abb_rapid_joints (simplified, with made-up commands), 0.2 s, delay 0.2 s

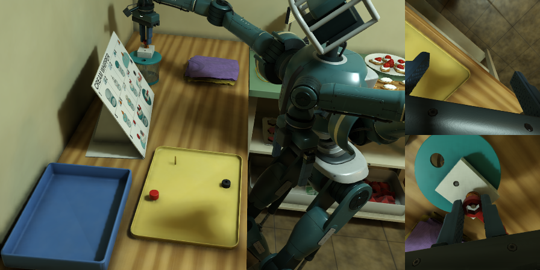R joints 127 72 -123 42 -85 100 -61, 386 -694 1030, -1 0 -100, 48 -88 0, 24. L joints -9 126 31 125 -50 84 -135, 317 270 1090, 0 0 -100, 0 100 0, 110. Torso joints 353. Base. Camera 888 940 1758, -36 -74 -57, -92 39 7
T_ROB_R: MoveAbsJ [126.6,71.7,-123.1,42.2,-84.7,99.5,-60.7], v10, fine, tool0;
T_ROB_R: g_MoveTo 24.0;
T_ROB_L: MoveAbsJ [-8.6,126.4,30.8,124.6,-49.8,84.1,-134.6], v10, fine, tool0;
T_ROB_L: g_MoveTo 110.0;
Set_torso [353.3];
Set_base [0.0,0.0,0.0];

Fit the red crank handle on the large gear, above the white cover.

T_ROB_R: MoveAbsJ [124.5,73.1,-122.9,44.0,-84.1,97.2,-59.9], v50, fine, tool0;
T_ROB_R: g_MoveTo 0.0;
T_ROB_L: MoveAbsJ [-8.7,126.5,30.9,124.6,-49.8,84.0,-134.7], v10, fine, tool0;
Set_base [-0.2,0.0,0.0];
